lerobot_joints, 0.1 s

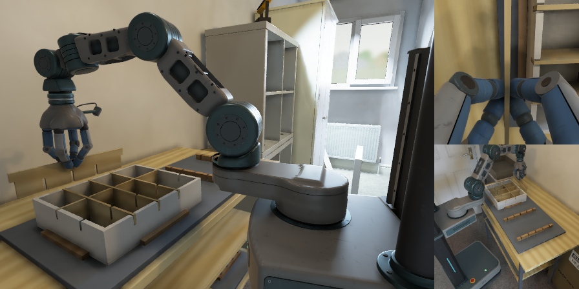R joints 12 -11 36 70 -1 74 -115, 692 -34 991, 0 1 -100, -44 90 0, 6, tips 0 -12 157, 13 0 157, 0 13 157, -12 0 157. Torso joints 592. Base. Camera 128 502 1189, 24 -94 -23, -97 -25 -1
{"j1.pos": 11.7, "j2.pos": -11.4, "j3.pos": 35.7, "j4.pos": 69.9, "j5.pos": -1.1, "j6.pos": 74.1, "j7.pos": -115.5, "grip.pos": 4, "thumb_x.pos": 0.0, "thumb_y.pos": -11.8, "thumb_z.pos": 156.6, "index_x.pos": 13.0, "index_y.pos": 0.0, "index_z.pos": 157.0, "middle_x.pos": 0.0, "middle_y.pos": 13.0, "middle_z.pos": 156.6, "ring_x.pos": -12.1, "ring_y.pos": 0.0, "ring_z.pos": 156.7, "t1.pos": 591.6, "forward.pos": 0.0, "left.pos": 0.0, "turn_left.pos": 0.0}

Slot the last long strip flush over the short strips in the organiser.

{"j1.pos": 12.1, "j2.pos": -12.6, "j3.pos": 27.8, "j4.pos": 75.2, "j5.pos": -1.3, "j6.pos": 76.9, "j7.pos": -114.5, "grip.pos": 0, "thumb_x.pos": 0.0, "thumb_y.pos": 12.3, "thumb_z.pos": 140.3, "index_x.pos": -23.0, "index_y.pos": 0.0, "index_z.pos": 129.0, "middle_x.pos": 0.0, "middle_y.pos": -20.9, "middle_z.pos": 130.7, "ring_x.pos": 23.0, "ring_y.pos": 0.0, "ring_z.pos": 129.4, "t1.pos": 591.7, "forward.pos": 0.0, "left.pos": 0.0, "turn_left.pos": 0.0}
